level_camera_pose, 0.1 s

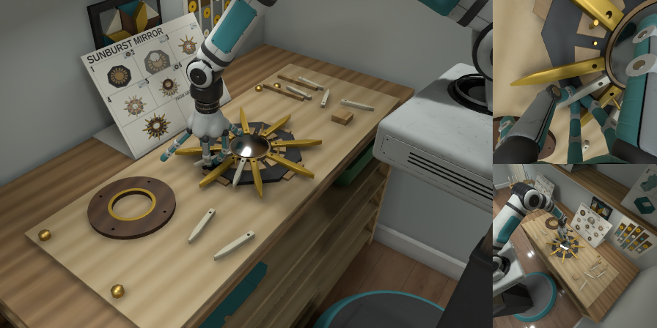R -91 700 916, 0 100 0, 51 1 -86, 15, tips 0 -11 148, 113 -37 129, 10 14 148, -9 14 149, -113 -37 129. Base. Camera 743, 0 62 78, 100 -1 0
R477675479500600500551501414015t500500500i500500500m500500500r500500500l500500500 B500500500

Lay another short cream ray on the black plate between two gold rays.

R477675479499600500551501414015t500499500m500501500r499500500
